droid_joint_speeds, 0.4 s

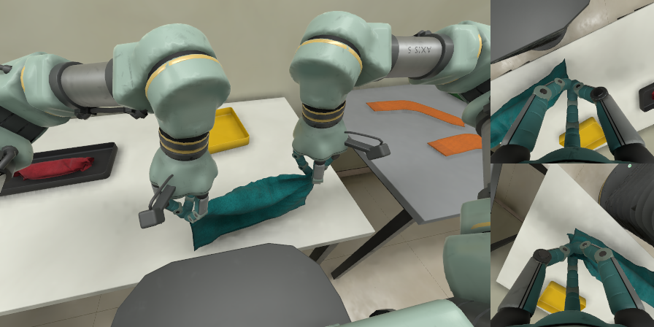R joints 110 43 -86 132 -118 133 123, 356 -214 178, 2 -21 -98, -16 97 -21, 0, tips 0 -4 146, 7 3 146, -9 6 148. L joints 100 13 -74 124 -119 140 160, 316 55 178, -4 20 -98, -14 97 21, 0, tips 0 3 148, 7 -4 148, -7 -4 149. Torso joints 263. Base. Head -11 46. Camera 117 -16 498, 67 -13 -73, -19 -98 0

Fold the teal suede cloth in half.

[-0.01, 0.00, -0.05, -0.07, -0.03, -0.02, -0.06, 0.79, 0.000, 0.000, 0.000, 0.000, 0.000, 0.000, 0.000, 0.000, 0.000, 0.00, 0.02, -0.05, -0.06, -0.02, -0.02, -0.08, 0.73, 0.000, 0.000, 0.000, 0.000, 0.000, 0.000, 0.000, 0.000, 0.000, 0.000, -0.221, -0.003, 0.000, 0.00, 0.00]
